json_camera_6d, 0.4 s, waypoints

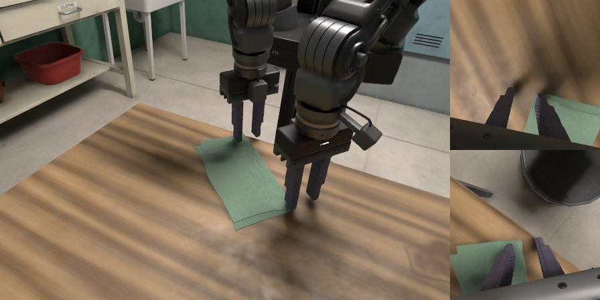R 49 -39 726, 0 79 62, 91 -25 32, 34. L 135 78 574, 0 79 62, -91 26 -32, 34. Camera 1174, 4 -80 -60
{"right": {"position": [0.049, -0.039, 0.726], "rotation": [-0.406, -0.563, 0.720, 0.914, -0.250, 0.320], "gripper": 0.034}, "left": {"position": [0.135, 0.078, 0.574], "rotation": [0.408, 0.564, -0.718, -0.913, 0.256, -0.318], "gripper": 0.034}}

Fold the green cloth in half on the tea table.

{"right": {"position": [0.024, -0.054, 0.682], "rotation": [-0.626, -0.467, 0.625, 0.780, -0.382, 0.496], "gripper": 0.045}, "left": {"position": [0.145, 0.039, 0.565], "rotation": [0.631, 0.510, -0.584, -0.775, 0.386, -0.500], "gripper": 0.047}}
